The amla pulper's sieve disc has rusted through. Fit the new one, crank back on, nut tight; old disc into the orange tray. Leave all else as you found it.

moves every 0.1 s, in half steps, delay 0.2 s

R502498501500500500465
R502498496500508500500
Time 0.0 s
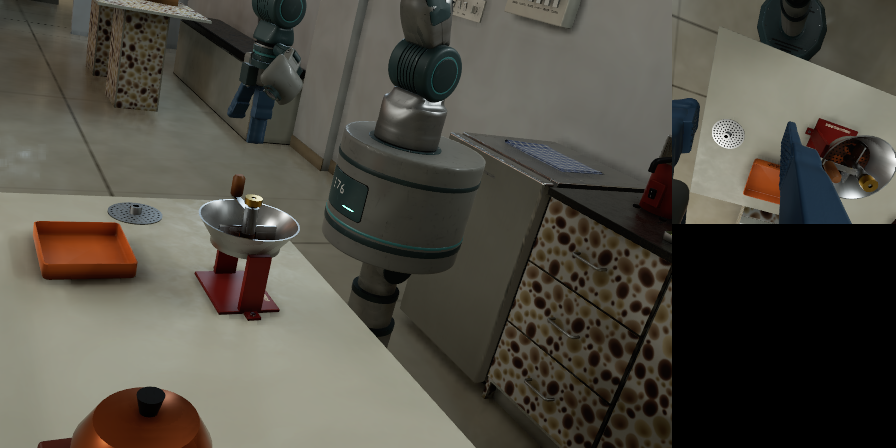C521 R479590574500600500549500413090e528454613

R502496487500520500500
R501494474500538500500
R502494459500554500500
R502494448499566502500
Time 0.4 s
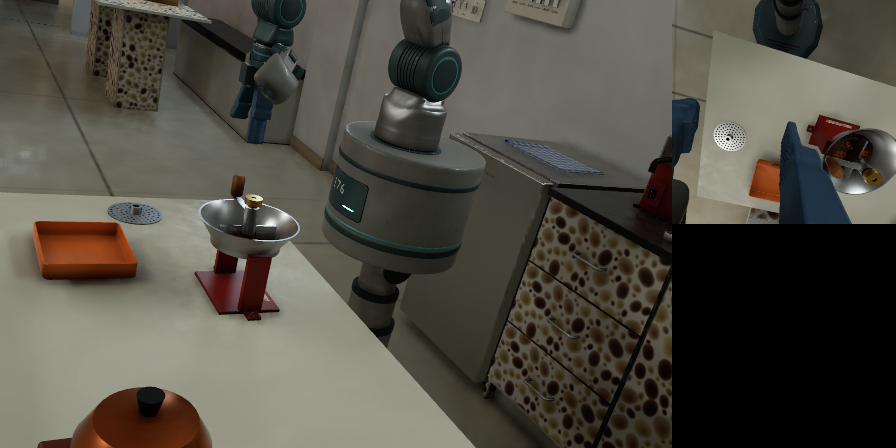C521 R479590571500600501535501406090e528455612

R502494445499574502500
R503492446497576501500
R502492445497576501500
R502492445498576499500
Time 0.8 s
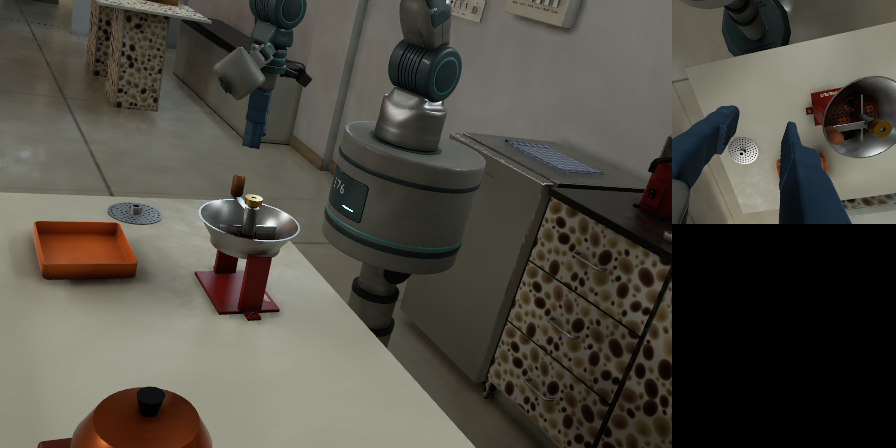C521 R479589558500600501476501403055e528457606

R502492444500578500500
R502494445500578500500
R502492444499578502500
R503492446499578502500
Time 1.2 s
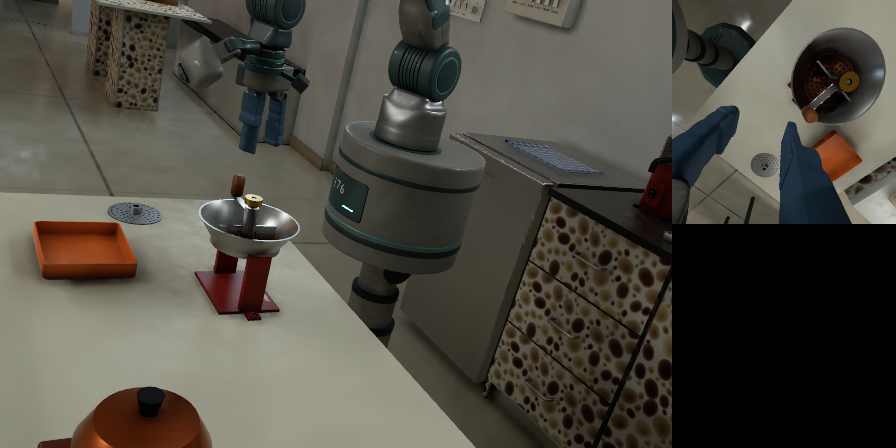C521 R479588547500600501432501426055e527460600

R503492446497578501500
R501494447498578499500
R502492445500580500500
R501498447500576500500
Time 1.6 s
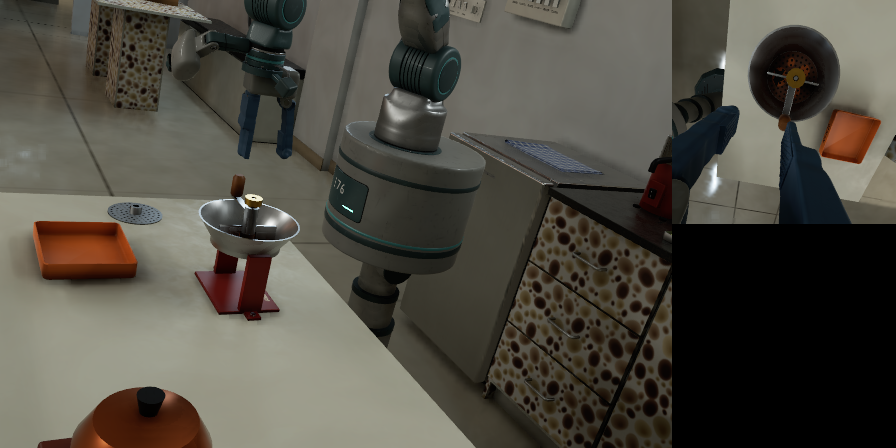C521 R479587535500600500403500476055e526464594

R501508452499570502500
R501518465498554499500
R502526481498532499500
R501522494500514500500
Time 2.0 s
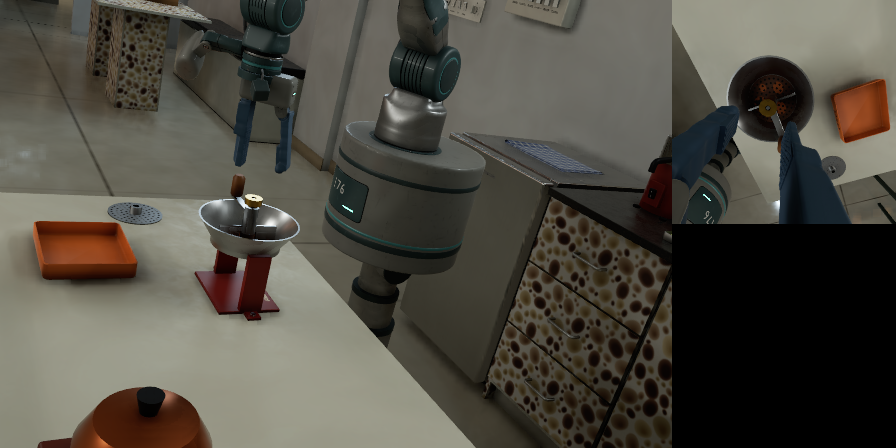C521 R479589524500600501403500526055e524469587

R502510501
hold
hold
hold
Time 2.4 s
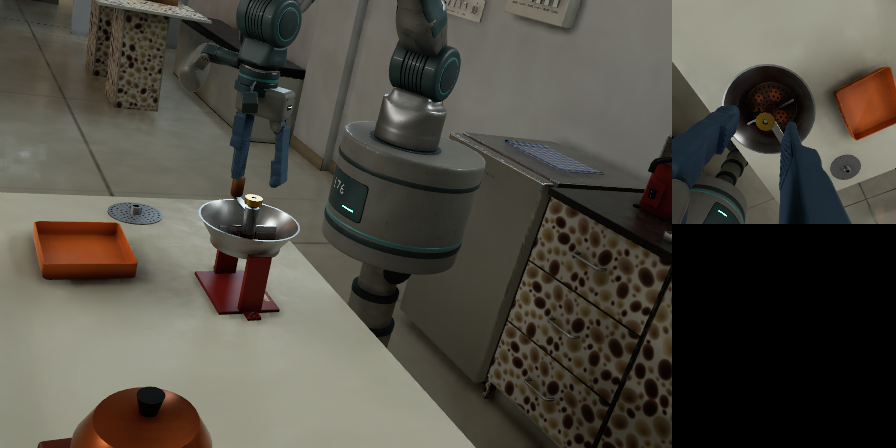C521 R479592523500600501405500532055e524470585

hold
hold
R500494504
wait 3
R504502502497484501487
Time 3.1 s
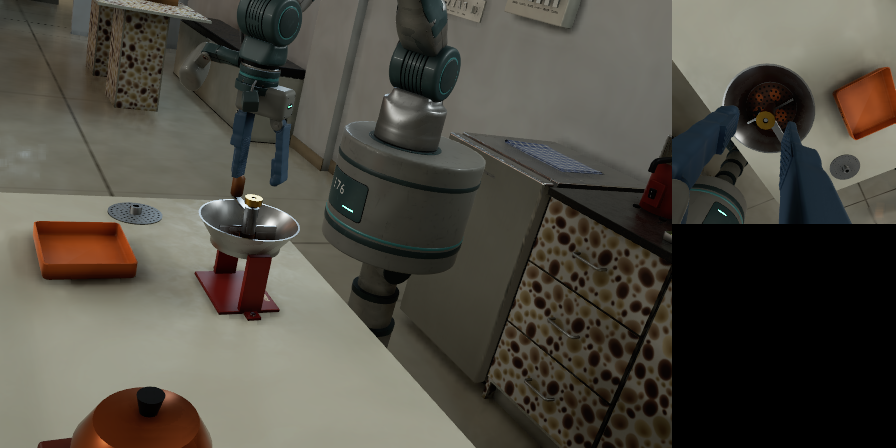C521 R479591523500600501405500532055e524470586

R505508498497466501500
R508512497500454500500
R509516495500450500500
R508524497500452500500
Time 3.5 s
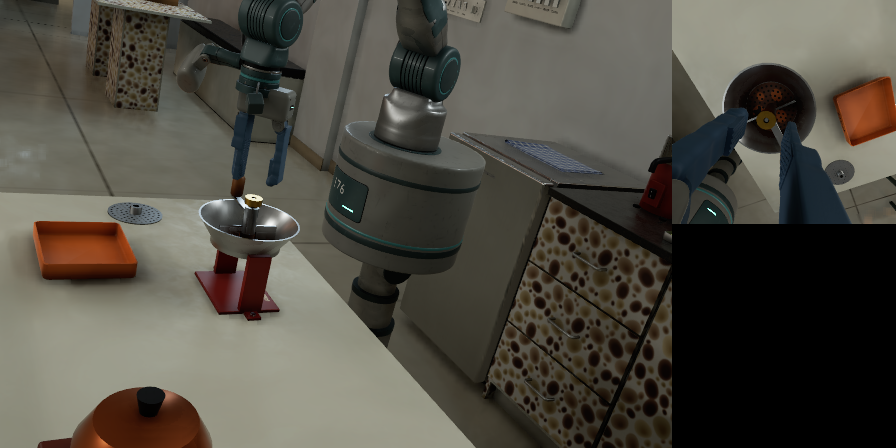C521 R480593523500600500401500516042e524471585

R509530500500458500495
R508532502500474500500
R508530502
R505518503
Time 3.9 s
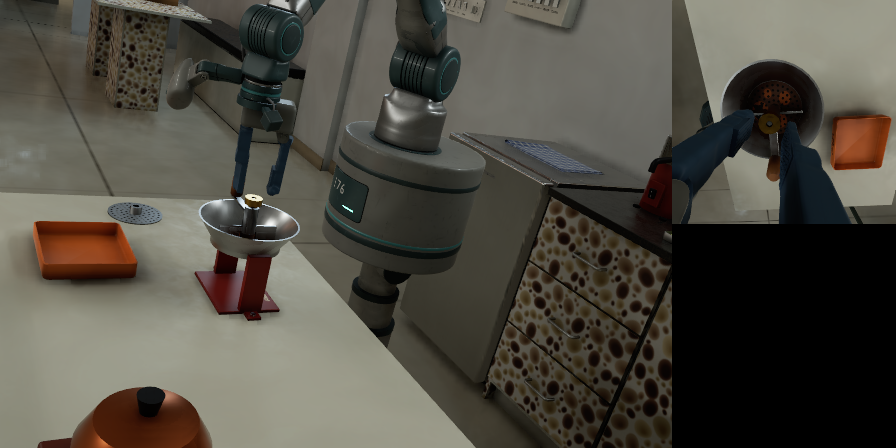C521 R481599522500600501401500483037e523474582

R503504504497500501500
hold
hold
R499496502500500500463
